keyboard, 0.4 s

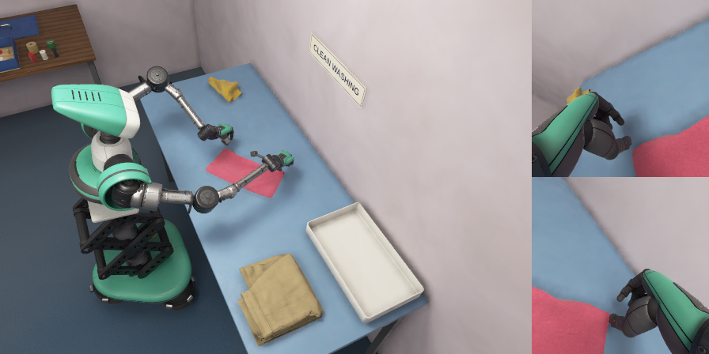R 112 1464 1270, 11 98 18, 51 -22 83, 13, tips 15 27 124, 15 67 125, 7 44 72, -10 41 63, -22 39 57. L -153 1464 1435, 12 98 18, -50 22 -84, 11, tips 15 -28 124, 15 -65 126, 6 -44 71, -10 -40 66, -22 -39 57. Base. Camera 2320, 2 77 63, 100 -2 0

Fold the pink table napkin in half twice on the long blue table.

R> a13 r38 s18 k1 e8 j3 z7 thumb -1 -7 0 index 0 7 0 middle 0 0 3 ring 0 -1 2 little 0 0 2 L> d4 r38 k2 e8 j1 z9 thumb 0 8 0 index 0 -7 0 middle 1 0 3 little 1 0 2
